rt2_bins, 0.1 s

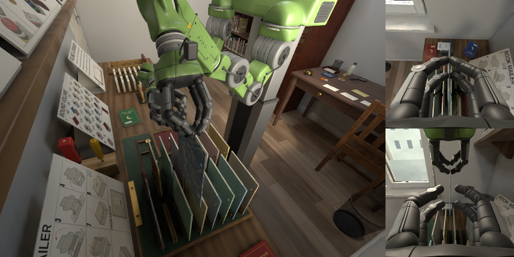R 540 365 415, 0 100 0, 100 0 0, 20, tips 18 -18 146, 18 18 147, -18 18 147, -18 -18 147. L 543 485 465, 1 67 -74, 100 -1 0, 0, tips 18 5 146, 18 -8 146, -18 -8 146, -18 7 146. Base. Camera 655 717 695, -33 -67 -66, -91 40 5

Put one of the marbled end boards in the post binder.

0 128 136 128 128 128 128 215 128 128 128 128 128 128 128 128 128 128 128 128 127 128 129 128 128 128 255 128 128 128 128 128 128 128 128 128 128 128 128 128 128 128
